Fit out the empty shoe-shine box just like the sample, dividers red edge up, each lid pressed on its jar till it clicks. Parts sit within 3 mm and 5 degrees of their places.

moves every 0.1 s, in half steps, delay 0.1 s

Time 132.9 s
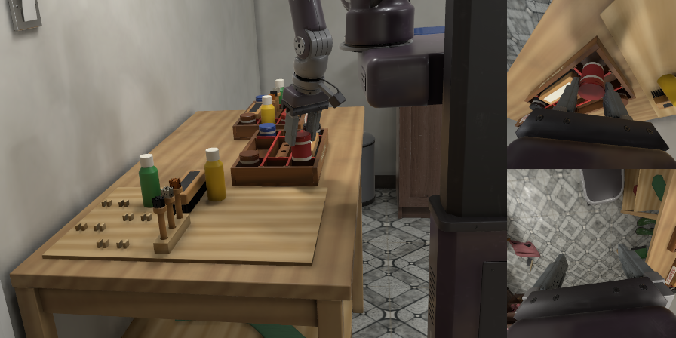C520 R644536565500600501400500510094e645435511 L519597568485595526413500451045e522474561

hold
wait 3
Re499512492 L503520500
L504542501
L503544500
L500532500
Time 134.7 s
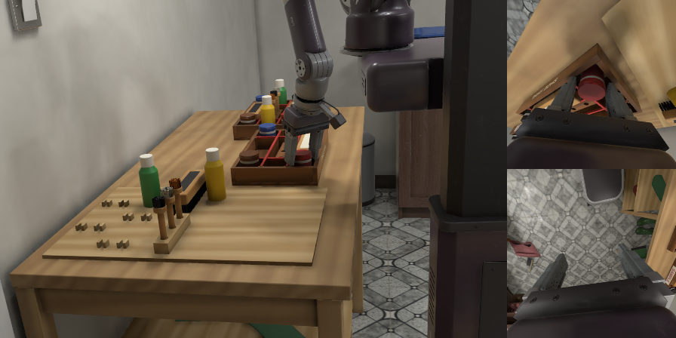C520 R644536565500600501400500510094e645437510 L519609568485595526413500451055e521486565

L497444497
Re500502500 L498454499e501456493
Re500504500 Le491488513
Re501504498 L501498498e486506522
Re500504497 L498498499500500500489e486504519
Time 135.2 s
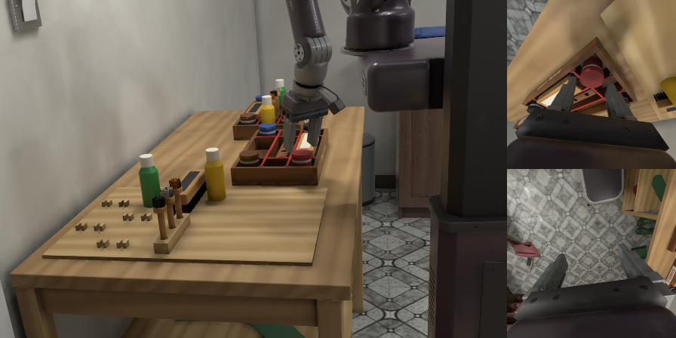C520 R644535565500600501400500510094e645437509 L518601568485595526413500451055e521478564

L485478493499500502500e485480495
L468456488499498504500
L442450479498496506500
L417460471495496506500
L404466467493494508500
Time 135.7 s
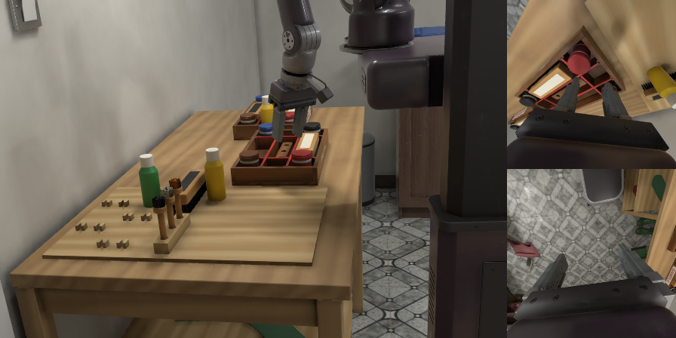C520 R644536565500600501400500510094e645437510 L509593565482595524414497449044e515471560

L398468468492494509500
L398470468492494506500
L398470468492494506500
L398476465492494503500
L401484465490494499500
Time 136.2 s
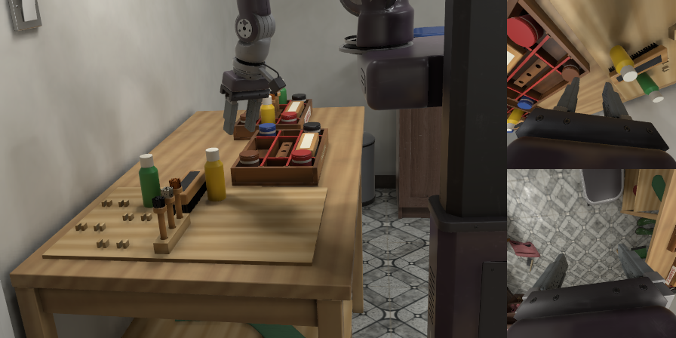C520 R644536565500600501400500510094e645437509 L482585557476595517417489446044e505462543

L423492473490496497500
L451496484494498495500
L465498488494498495500
L465496486495498496500
L468496485495498496500
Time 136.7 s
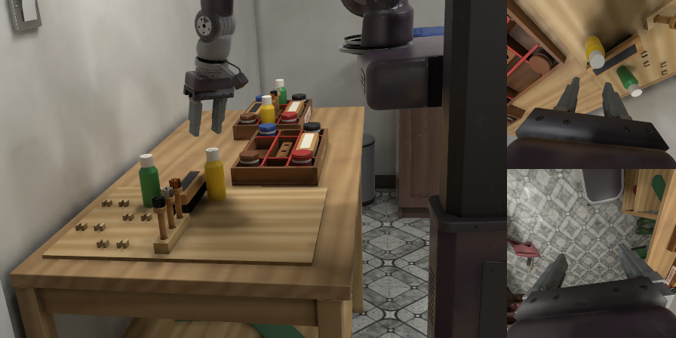C520 R644535565500600501400500510094e645437509 L466584552480597510418489444044e498462536

L468498485497498495500
L449498480495498490500
L423498470492498485500
L408498466492496482500
L408498466492496482500
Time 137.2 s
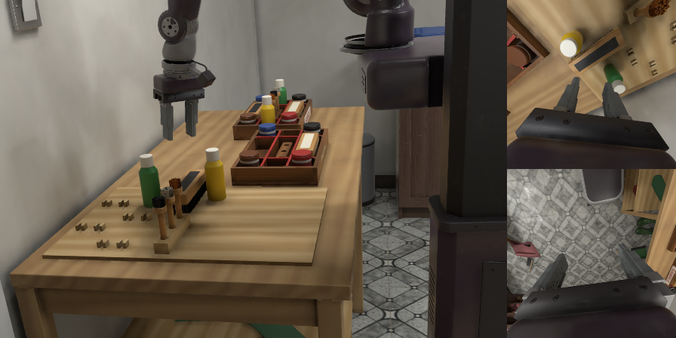C520 R644535565500600501400500510094e645437509 L451584547489599504418494443044e492466533

L424498472495496485500
L446496480496498489500
L472496489
L491498495
hold
